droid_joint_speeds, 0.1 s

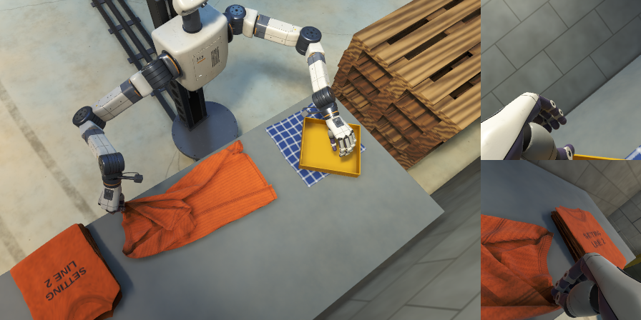R joints 136 116 -115 109 47 -90 50, 345 -666 876, 0 0 -100, 49 -87 0, 0, tips 14 45 123, 21 49 125, 1 50 127, -13 47 122, -27 49 110. L joints 85 31 -82 75 40 -32 47, 794 96 951, 53 -20 -82, -77 29 -57, 32, tips 15 -23 124, 21 -71 125, 4 -71 125, -12 -71 122, -28 -73 109. Torso joints 553. Base. Camera 864 -555 2006, -28 29 -91, 70 71 2

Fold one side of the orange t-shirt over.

[-0.04, 0.17, -0.19, -0.03, -0.13, 0.27, -0.01, 1.00, 0.000, 0.000, 0.000, 0.000, 0.000, 0.000, 0.000, 0.000, 0.000, 0.000, 0.000, 0.000, 0.000, 0.000, 0.000, 0.00, 0.00, 0.00, 0.00, 0.00, 0.00, 0.00, 0.66, 0.000, 0.000, 0.000, 0.000, 0.000, 0.000, 0.000, 0.000, 0.000, 0.000, 0.000, 0.000, 0.000, 0.000, 0.000, 0.002, 0.000, 0.000, 0.00]
